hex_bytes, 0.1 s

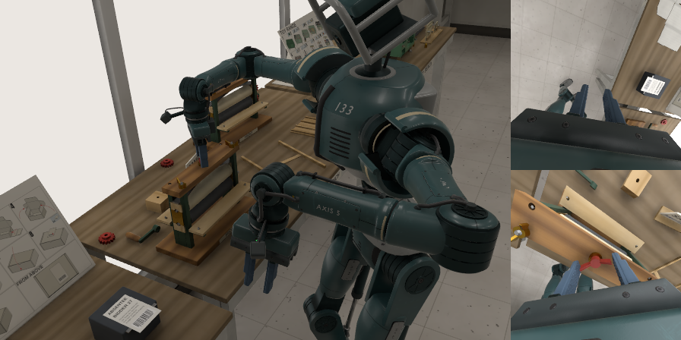R -192 740 1323, 0 100 0, -27 0 96, 58. L -31 679 736, -17 98 -4, -89 -14 43, 28. Base. Camera 986, -3 51 86, 100 5 0

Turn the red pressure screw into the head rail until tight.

8008008007FC80255E791800800800800800800BE2800800800
